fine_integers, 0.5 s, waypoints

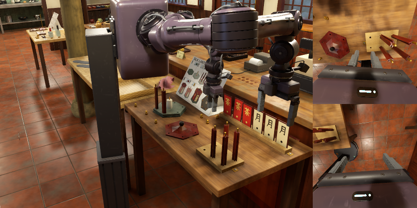R 412 -352 398, 0 0 -100, 25 -97 0, 110. L 394 103 221, 0 0 -100, 9 -100 0, 36. Base. Camera -123 -1087 826, 18 89 -41, 98 -22 -4
41173,-35232,39783,31159,3909,-11,11000,39370,10319,22078,-31360,-1373,73,3581,0,0,0

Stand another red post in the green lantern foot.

41169,-35262,39774,31164,3910,-10,11000,42895,526,21742,-31124,-4296,-24,3581,-1,1,-2
